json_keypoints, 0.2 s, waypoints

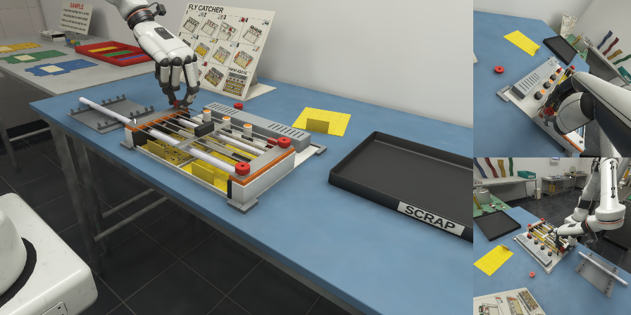R 592 162 82, -2 0 -100, 16 -99 0, 17, tips 22 47 176, 33 85 178, 8 85 176, -14 60 80, -31 59 72. Base. Camera 69 -472 380, 67 55 -50, 64 -77 1
{"arm": {"points": [594.4, 162.1, 202.0, 589.4, 180.0, 82.0, 595.2, 143.3, 82.0], "thumb": [22.2, 46.6, 176.4], "index": [33.4, 84.7, 177.5], "middle": [8.0, 85.5, 176.3], "ring": [-14.3, 59.7, 80.2], "little": [-30.9, 59.2, 72.4]}, "base": [0.0, 0.0, 0.000]}

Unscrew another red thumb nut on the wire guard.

{"arm": {"points": [591.9, 160.6, 202.1, 585.0, 169.1, 82.1, 597.0, 150.3, 82.1], "thumb": [21.1, 59.6, 172.4], "index": [32.4, 79.1, 175.8], "middle": [8.1, 82.7, 175.5], "ring": [-14.5, 60.9, 79.6], "little": [-30.3, 59.1, 72.2]}, "base": [0.0, -0.1, 0.000]}
